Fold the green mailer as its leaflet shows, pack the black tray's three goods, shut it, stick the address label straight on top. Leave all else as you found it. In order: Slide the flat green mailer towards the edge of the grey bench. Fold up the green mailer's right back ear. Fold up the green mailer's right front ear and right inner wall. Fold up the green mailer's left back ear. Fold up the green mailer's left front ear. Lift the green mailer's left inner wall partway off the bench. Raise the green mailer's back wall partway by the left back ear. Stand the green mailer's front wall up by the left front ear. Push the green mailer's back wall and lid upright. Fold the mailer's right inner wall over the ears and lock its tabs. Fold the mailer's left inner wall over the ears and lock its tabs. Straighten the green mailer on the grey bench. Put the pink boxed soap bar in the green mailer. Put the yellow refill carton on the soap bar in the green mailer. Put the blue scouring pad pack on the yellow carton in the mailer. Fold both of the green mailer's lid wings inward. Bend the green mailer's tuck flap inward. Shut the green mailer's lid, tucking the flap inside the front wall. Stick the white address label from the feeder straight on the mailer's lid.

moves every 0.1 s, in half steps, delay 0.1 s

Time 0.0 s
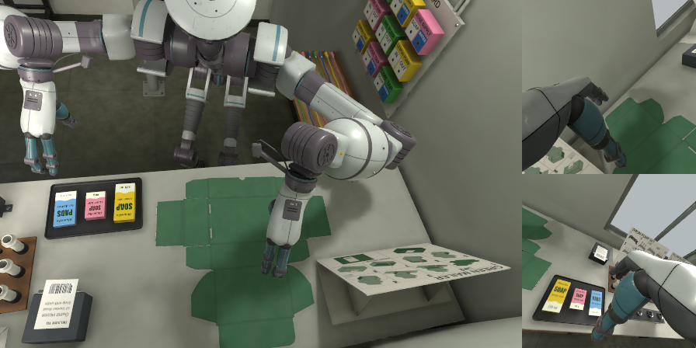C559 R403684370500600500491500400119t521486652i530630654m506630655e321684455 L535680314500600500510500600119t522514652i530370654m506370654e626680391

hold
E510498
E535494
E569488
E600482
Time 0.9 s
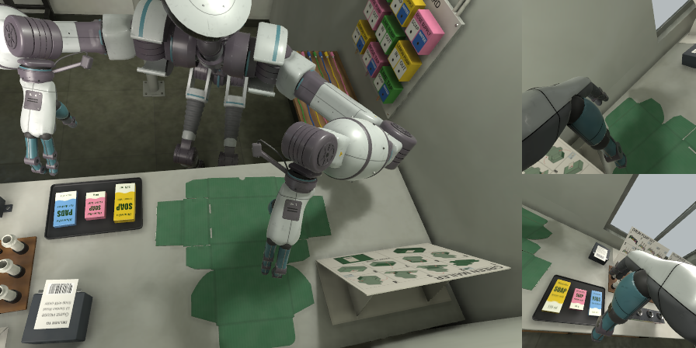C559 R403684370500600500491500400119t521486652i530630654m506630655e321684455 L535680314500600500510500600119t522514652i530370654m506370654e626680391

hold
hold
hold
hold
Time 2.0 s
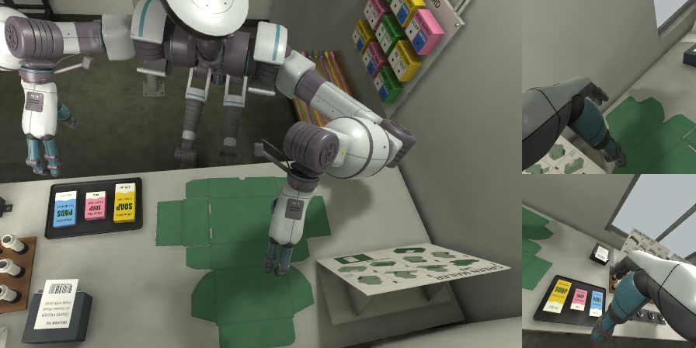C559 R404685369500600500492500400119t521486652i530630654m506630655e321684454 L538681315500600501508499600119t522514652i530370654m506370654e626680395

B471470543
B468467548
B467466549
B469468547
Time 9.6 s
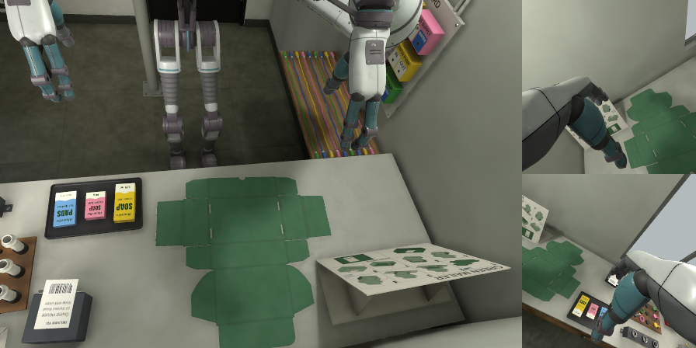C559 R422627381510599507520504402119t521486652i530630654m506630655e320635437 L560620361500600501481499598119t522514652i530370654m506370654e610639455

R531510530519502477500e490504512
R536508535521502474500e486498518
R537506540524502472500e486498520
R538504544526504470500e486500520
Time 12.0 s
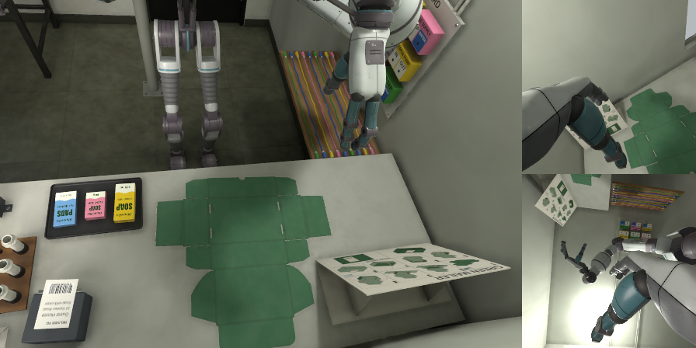C559 R450580397568435466573555541119t521486652i530630654m506630654e303632467 L560621361500600501481499598119t522514652i530370654m506370654e610639455

R482482399584518465500e511500476
R486492400582518467500e514494470
R494504405579518470500
R500516413578516474500
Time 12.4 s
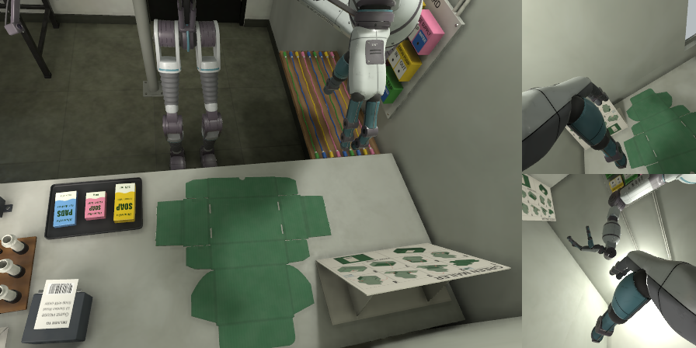C559 R446578374546456423587505549119t521486652i530630654m506630654e305631462 L560620361500600501481499598119t522514652i530370654m506370654e610639455

R505530422577514478500
R508538434575512482500e522488459
R514546448574512484500e524488458
R520556461574510487500e527490456
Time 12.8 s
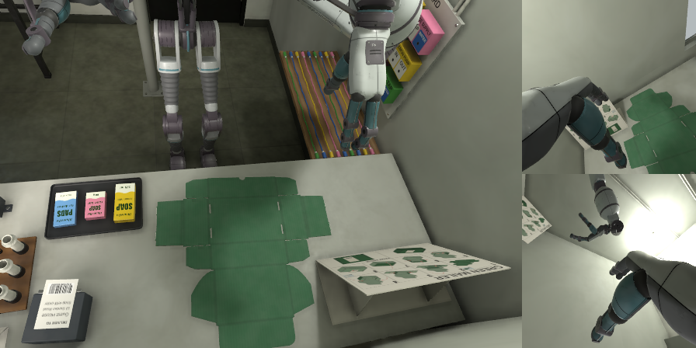C559 R447587357534499406589467532119t521486652i530630654m506630654e309629453 L560621361500600501481499598119t522514652i530370654m506370654e610639455

R523556478571510491500e526484460
R524562490570508495500e523478466
R524556504565506498500e522474470
R522554514563506500500e524474470
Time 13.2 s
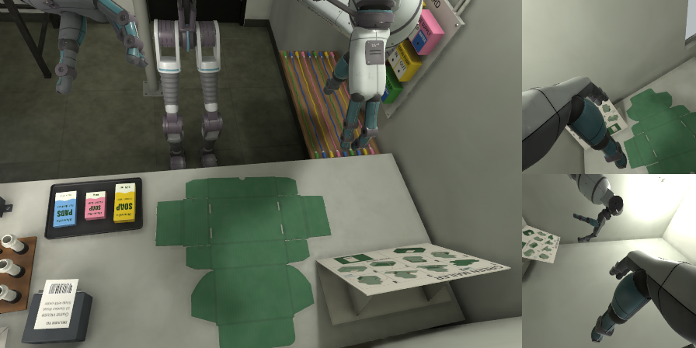C559 R451602353530545416587451504119t521486652i530630654m506630654e315625445 L560620361500600501481499598119t522514652i530370654m506370654e610639455

R520552522560506503500e524476470
R519546530556506505500e521478474
R518542536552504506500e521480475
R515536539548504507500e521480477
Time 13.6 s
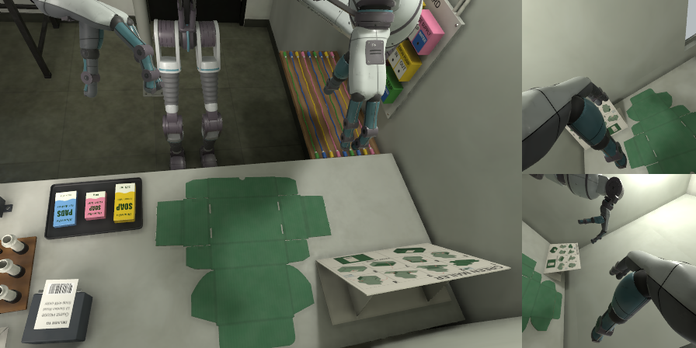C559 R455614360525577442588456480119t521486652i530630654m506630654e319620439 L560621361500600501481499598119t522514652i530370654m506370654e610639455

R512530543543502508500e520476481
R510526543541502510500e517476483
R507520540537502509500e517482483
R505516538533502510500e513484486
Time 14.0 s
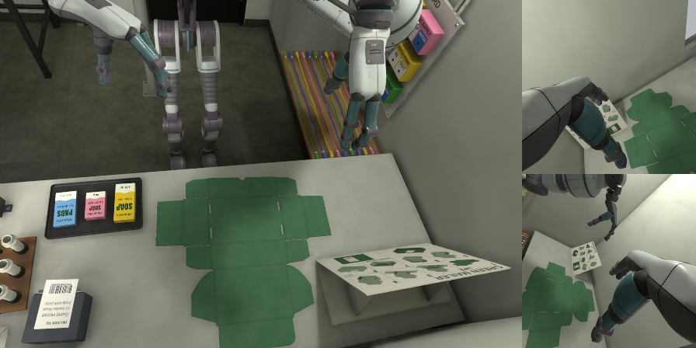C559 R458621370519593469590471467119t521486652i530630654m506630654e323616435 L560621361500600501481499598119t522514652i530370654m506370654e610639455

R503512535527502509500e512480490
R502510533523500508500
R501506529521500506500
R500504522517500505500
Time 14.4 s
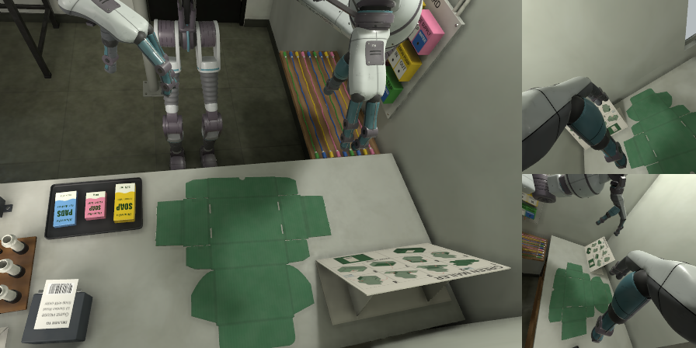C559 R458624378513598487591483462119t521486652i530630654m506630654e326613433 L560621361500600501481499598119t522514652i530370654m506370654e610639455

R501504516513500505500
R500502510507500503500
R501502506504500503500
hold
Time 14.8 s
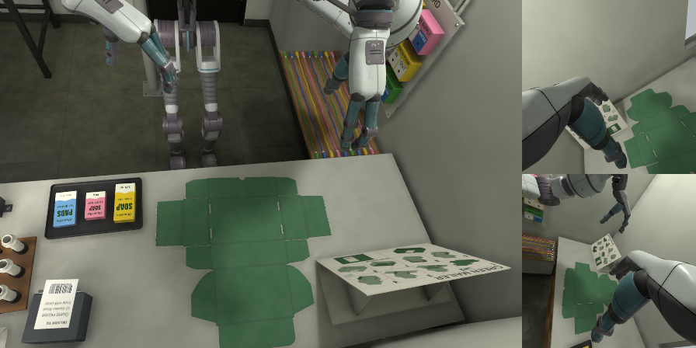C559 R458625382510599495591489460119t521486652i530630654m506630654e327612431 L560621361500600501481499598119t522514652i530370654m506370654e610639455

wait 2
Ri499500500m500498500
Ri497500500m500476498
Ri494500500m500447482
Ri493500499m502434454
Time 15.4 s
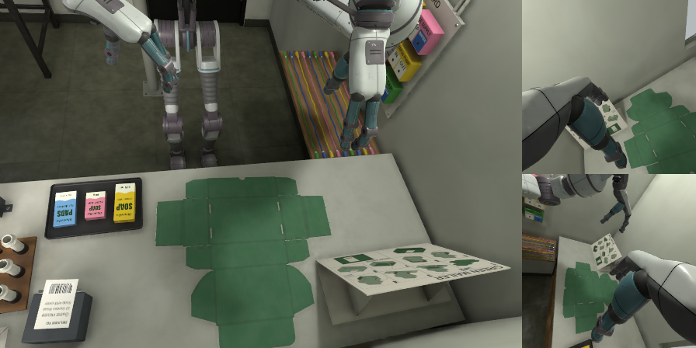C559 R458625382510599495591489460119t521486652i529630654m506623654e328611431 L560620361500600501481499598119t522514652i530370654m506370654e610639455

Rm503452449
Rm502479464
hold
Rm500498492
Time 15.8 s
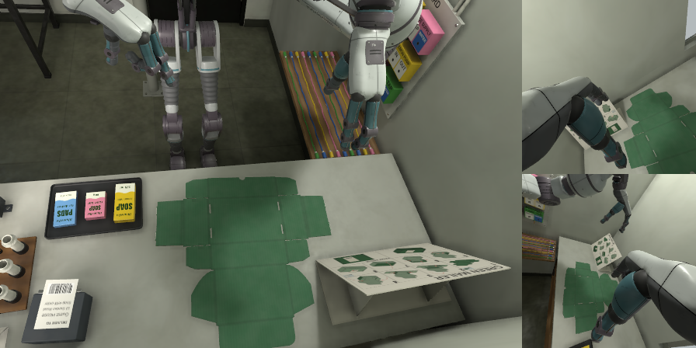C559 R458625382510599495591489460084t521486652i522626654m508556602e328611431 L560620361500600501481499598119t522514652i530370654m506370654e610639455

Ri500499500m500500494
R507526487t500503501i500496501e503502496 L504528491498506500500t500497501i500503501m500504500e515502519
R517564466502498500500t500507501i500494500m500500498e508518487 L508570477496514501500t500496501i500505501m500505500e529520540
R525592452502496500500t500510501i499494499e517532477 L516602470496520501500t500496501m500505500e527546542
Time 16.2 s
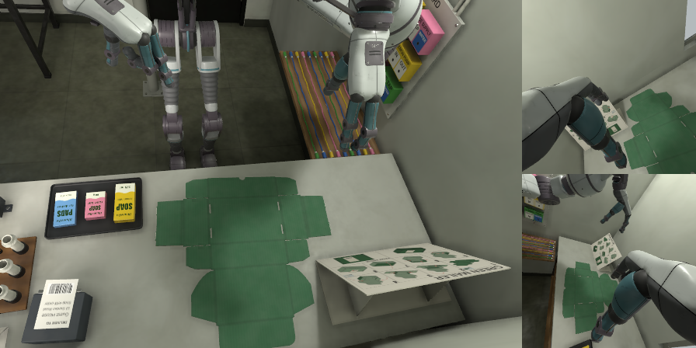C559 R458627381509599495591489460081t522487652i522621655m508555594e328611431 L560622360500600500483500599119t522513652i530371654m506371654e611639457

R528598446500494500500t499511501i499493499e519536475 L517610465495524503500t500496501i500503500m500504500e520560536
R528598448t500510500i500492499e519536475 L515608462495524503500t500494501i500502500m500502500e511566530
R524596450498496500500t500510500i500491500e521536475 L515606466496522501500t500487502i500506501m500504500e503570525
R523596452498496500500t500511500i500490496e523538474 L512604470494522501500t499500500i500500499m500501500
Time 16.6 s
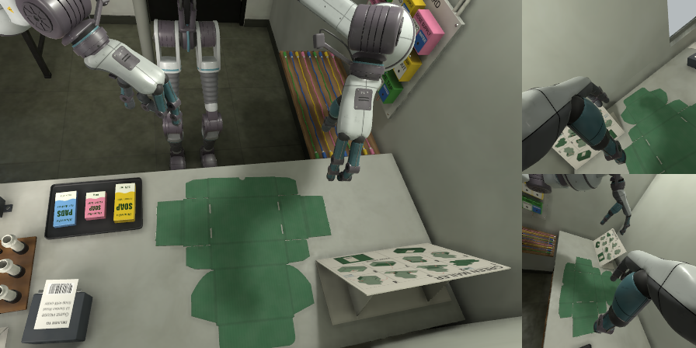C559 R464647371509600497592490463063t521500654i521612655m508554593e332619425 L563645353499600498499502600110t522507654i530377655m506376654e615650464

R523596452498496500500t500509499i501490490e528540473 L512606470493524503500t500504499i500499500
R525596452498496500500t500510493i502490485e527540475 L515606466493524503500m500499500
R526596450500496498500t502510487i501496492e531540473 L515608466496522501500i500499500m500499500
R526598448500496498500t502510483i501497492e533542474 L515608466496522501500t500501500
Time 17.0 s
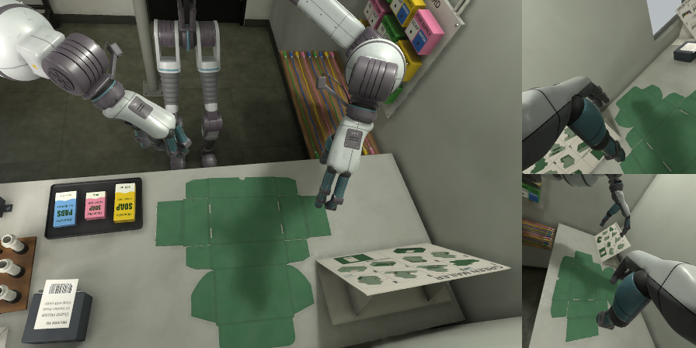C559 R469668360509600497594490466042t522513652i523597645m508554593e338627419 L566667346497600494517506598109t521506654i530377655m506378654e615663469

R524598450498496500500t501507497i501495496m500500499e538542473 L513606466493522503500
R524596450498496500500t499510502i502487493m500500497e540544473 L513604466493522503500
R526596450498496500500t500500497i500500499m501500500e542546473 L514606468494522501500
R526596450t500503494i500499499m501500500e543546476 L515604466494522501500
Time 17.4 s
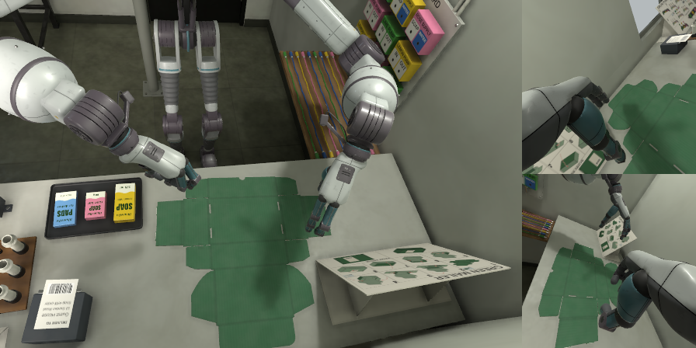C559 R475690349510599498595490469027t523524642i525589636m508554592e346636413 L568690339495600492533509594110t521508653i530377655m506377654e612672471

R526598450498498500500t501496494i499507501m500500502e547548476 L515608466496522501500
R526596450498496500500e551550477 L515606466496522501500
R526596450498496500500e555552480 L512604468494522501500
R524596450498496500500e557556480 L512604468494522501500
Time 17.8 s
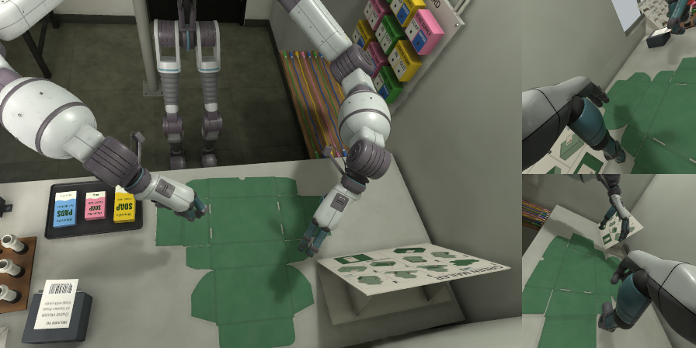C559 R480710338510599498596490472029t524524636i524592636m509554593e357647408 L571713331492599490548513587110t521507653i530377655m506377654e607680468

R524596450498496500500e560556483 L515604466494522501500
R526598450498496500500e566558484 L509580475496516499500
R526594448498496500500e572558487 L504532489
R519568463e556544492
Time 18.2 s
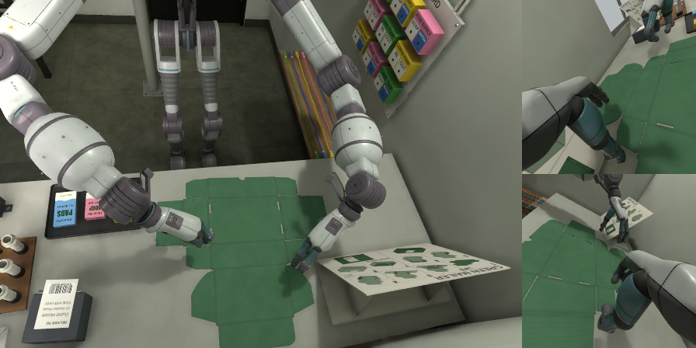C559 R486732327510599499596490475030t524523635i524593636m508554593e370659404 L574734325489599487561516578110t521507653i530377655m506377654e598687462

R509530485 L501498504500500500500
hold
R498498502
hold
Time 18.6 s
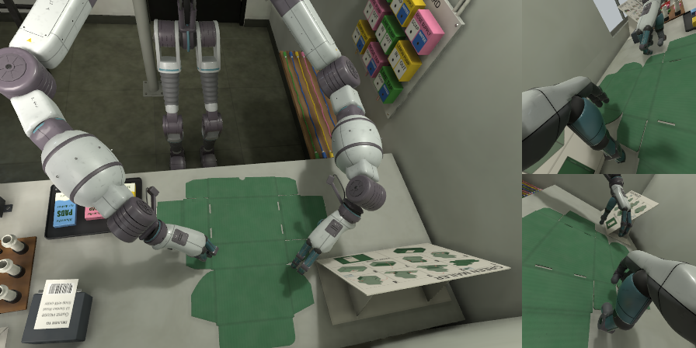C559 R489741322510599498597490476030t524523635i524593636m508554593e378665403 L574734325490599487561517577110t521507653i530377655m506377654e597687461

hold
R502500498 L500500498
R502500498 L502500498
hold
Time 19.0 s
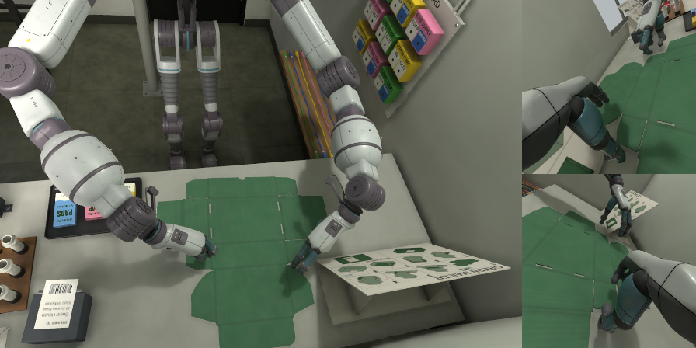C559 R488741322510599498597490476030t524523635i524593636m508554593e378665403 L574735325490599487561516577110t521507653i530377655m506377654e597687461

L500498498
hold
hold
hold
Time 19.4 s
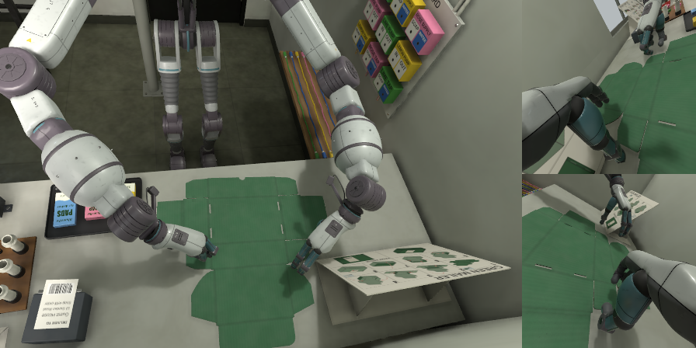C559 R488741322510599498597490476030t524523635i524593636m508554593e378665403 L574734324490599487561516577110t521507653i530377655m506377654e597687461

Le484520499
Le468536496
Le462540495
Le461538493
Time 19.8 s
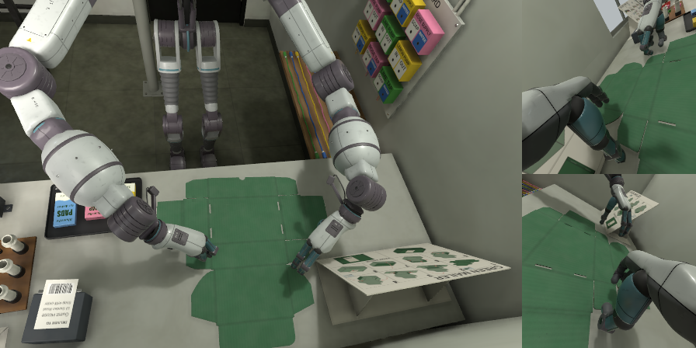C559 R489741322510599498597490476030t524523635i524593636m508554593e378665403 L574734324489599487561517577110t521507653i530377655m506377654e594690461

Le459538490
Le457534490
Le456532488
Le452528485
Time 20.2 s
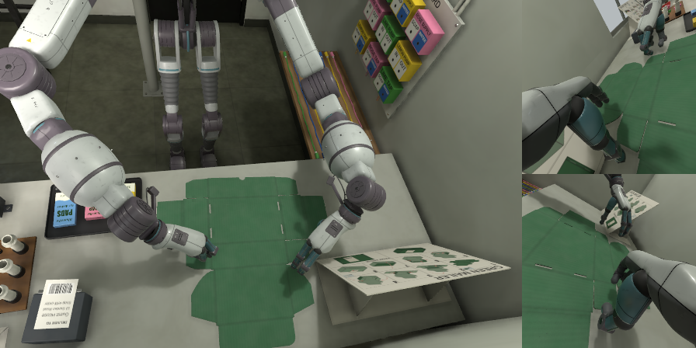C559 R488741322510599498597490476030t524523635i524593636m508554593e378665403 L574734324489599487561517577110t521507653i530377655m506377654e585699459

Le450528484
Le450524482
L500500500e448520482
Le462512487
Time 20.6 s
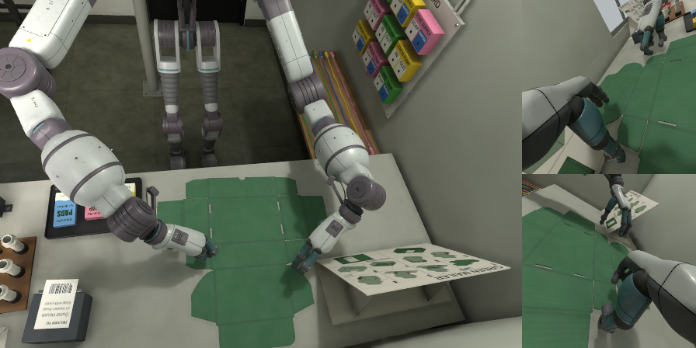C559 R488741322510599498597490476030t524523635i524593636m508554593e378665403 L574734324489599487561517577110t521507653i530377655m506377654e575704456

hold
R500500500
hold
hold
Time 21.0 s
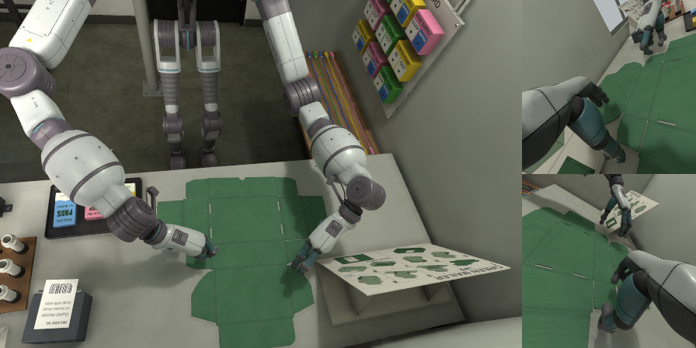C559 R488741322510599498597490476030t524523635i524593636m508554593e378665403 L574734325489599487561517577110t521507653i530377655m506377654e570706454

hold
Re499512504
Re502532511
Re503546515
Re507550516
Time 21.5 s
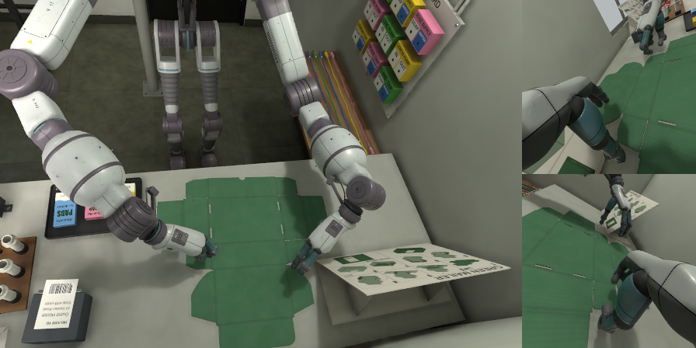C559 R488741322510599498597490476030t524523635i524593636m508554593e378668404 L574734324490599487561516577110t521507653i530377655m506377654e570706454

R500502500e509552518
Re511550518
Re515550517
Re519550520
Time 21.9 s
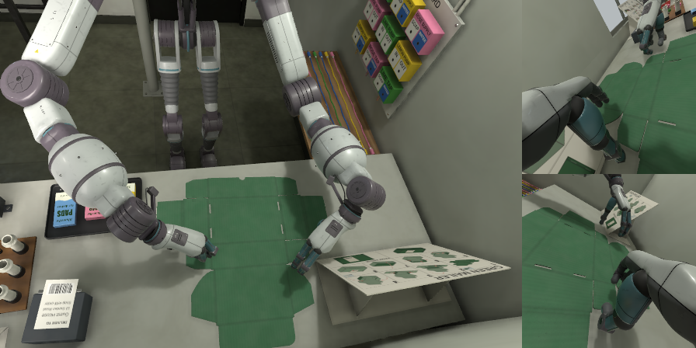C559 R488741322510599498597489476030t524523635i524594636m508554593e380679408 L574734324490599487561516577110t521507653i530377655m506377654e570706454

Re521548520
Re525546519
R500502500e527548519
Re527544517
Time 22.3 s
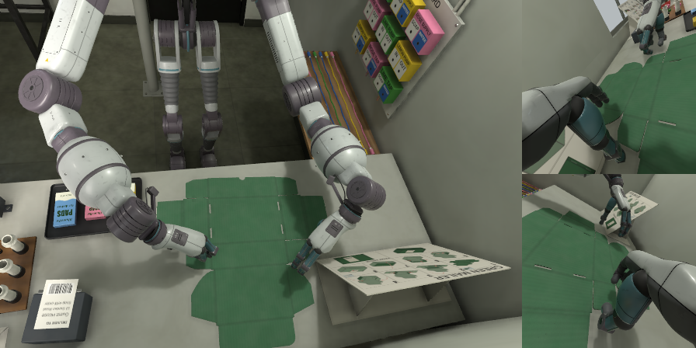C559 R488741322511599499597489476030t524523635i524594636m508554593e385690412 L574734324490599487561516577110t521507653i530377655m506377654e570706454

hold
hold
hold
hold
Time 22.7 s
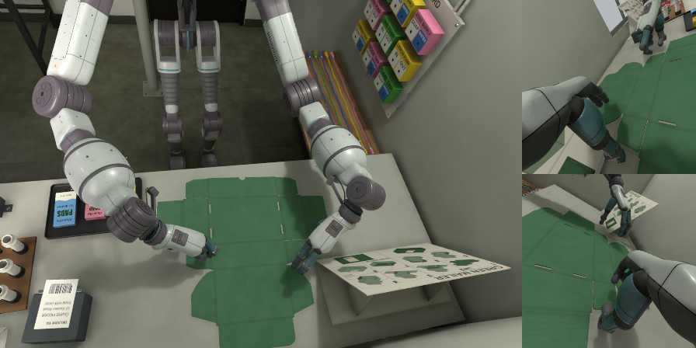C559 R489741322510599498597489476030t524523635i524594636m508554593e388695414 L574734324490599487561516577110t521507653i530377655m506377654e570706454

L500502500
R500502498 L500504498
R495520493 L499524496
R492538488 L498544491
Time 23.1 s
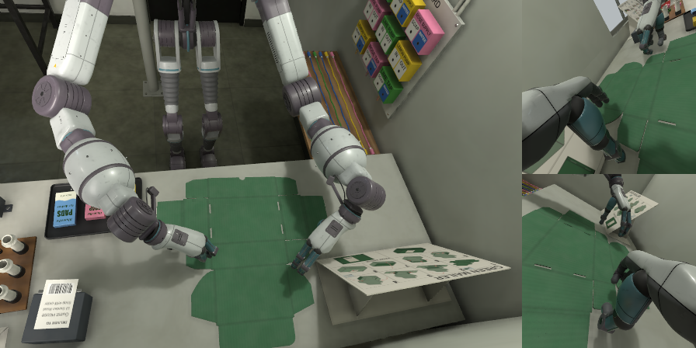C559 R488741322510599498597490476030t524523635i524594636m508554593e388695414 L574735324490599487561516577110t521507653i530377655m506377654e570706454

R494546491 L499552494
R501538496 L501540496
R503522505 L497522506
R506508511 L492506511
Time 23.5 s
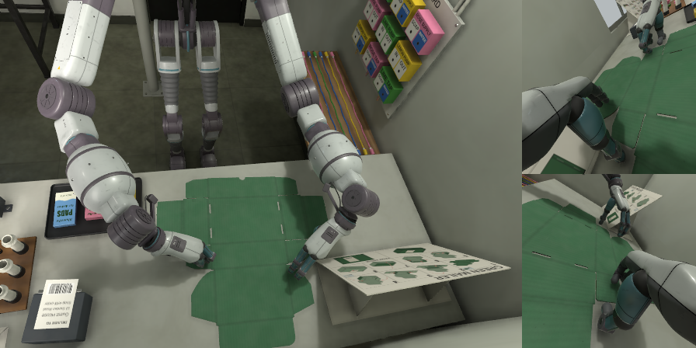C559 R487749320510599499597490476030t524523635i524594636m508554593e390698415 L574744323489599487562516577110t521507653i530377655m506377654e568707454

R508508514 L492506513
R507508516 L492506513
R504508523 L494506523t502500500
R500508533500498500500t502498501 L497506538500498500500t503500500
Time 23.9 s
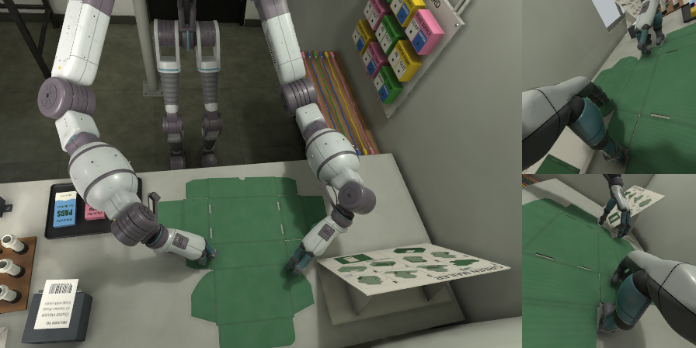C559 R489749323510599498597490476030t523524635i524594636m508554593e390698416 L572744326490599488562516577110t519507653i530377655m506377654e568709456

R498506540500496500500 L497506546500496502500t504500500
R498506540500496498500t503497501 L497504548498496502500
R499506538 L497504548498496502500t504501500
R497506538500498498500 L497506546500496502500
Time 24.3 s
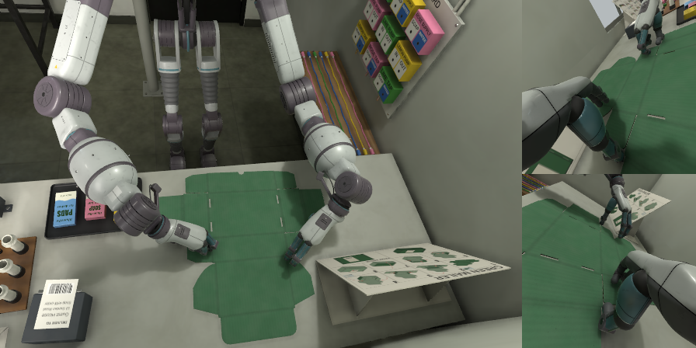C559 R488749330510600498597490479030t523523634i524594636m508554593e385701419 L571744334491599487560515578109t520506653i530377655m506377654e569716465

R497506538500496500500 L497506546499496504500
R497506538t502498502 L497506546499496504500
R496506540502496498500 L497506548500496502500t503502499e495528546
R497504536 L498504544e496526540
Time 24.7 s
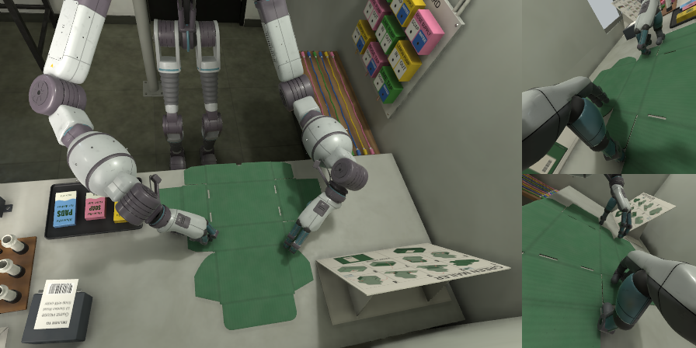C559 R488749338510600498598490481031t524523634i524594636m508554593e380703422 L571744344491599487558516580109t521506653i530377655m506377654e571723475

R495488513500498498500 L505488519e503508517
R491474492 L508472501500498502500t502502500i500499500m500499500
R493474484 L477472516504494499500t499504500i500496500m500495500
Rt499501499 L435492551509490498500t498506499i500495499m500493500
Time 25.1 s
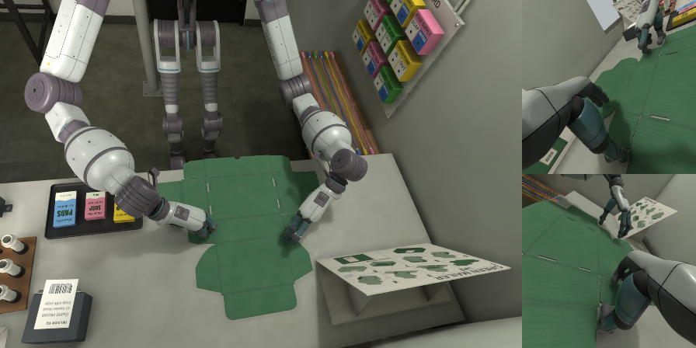C559 R487746341510599498598489482032t525521636i524594636m508554593e377703423 L571741349491599486557516581111t524508653i530377654m506377654e571725479

L414500569509490496500t498504499i500496499
L412494569509490494500
L412496567509488496500e463536544
Rt499500500 L414500565509488496500e458534541
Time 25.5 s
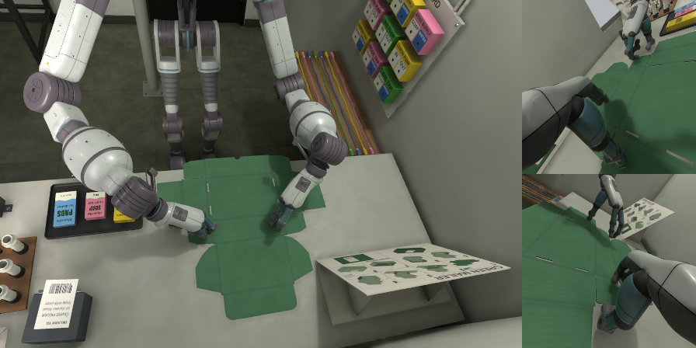C559 R486745340511599498598489482031t525522635i524594636m508554593e377702423 L556739362496600492551509586119t522514652i530375655m506370654e567732489

L414500565511490496500e460530537
L421498562511490496500i500496499
L450500539
L483500513
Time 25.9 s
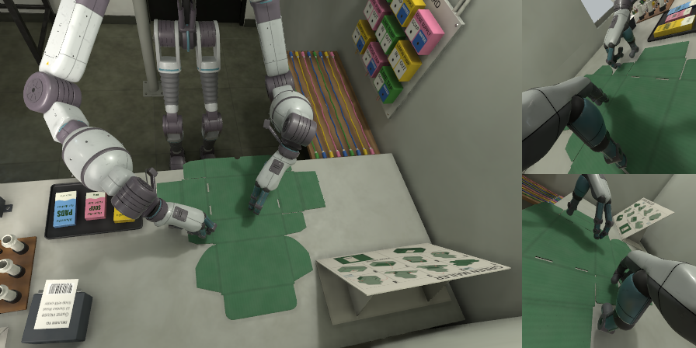C559 R486745340511599499598489482031t524523635i524594636m508554593e377702423 L538739376499600498543502590119t522514652i530374655m506370654e558738497

hold
hold
hold
hold
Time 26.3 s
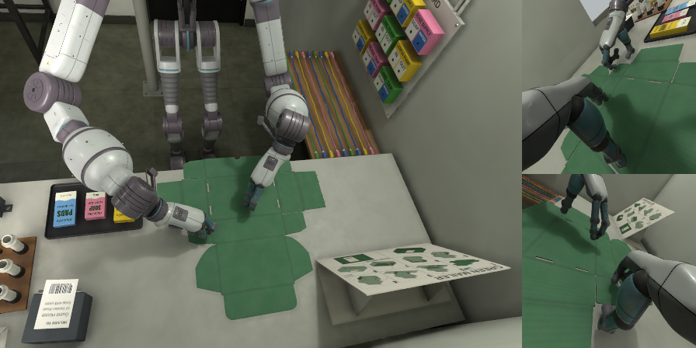C559 R486745340511599499598489482031t524523635i524594636m508554593e377702423 L536739378500600499543501590119t522514652i530371654m506370654e557739498

R500500502 L498500502
R499500504 L498500502
hold
R498502500
